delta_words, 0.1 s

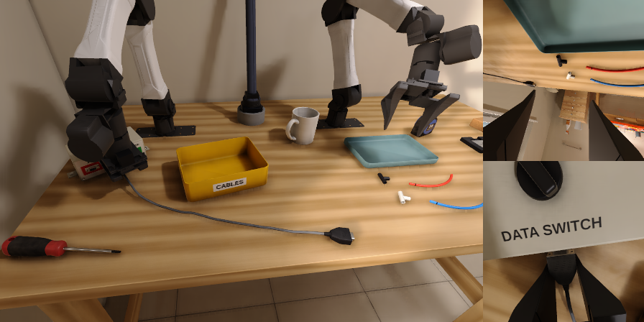R -306 387 491, -9 99 11, 73 -1 68, 30. L 416 293 552, -27 73 -63, 95 7 -32, 75. Camera 407, 1 59 81, 100 -2 0

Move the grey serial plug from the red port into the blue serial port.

R left 1 tipnear 1 ccw 1 close 10
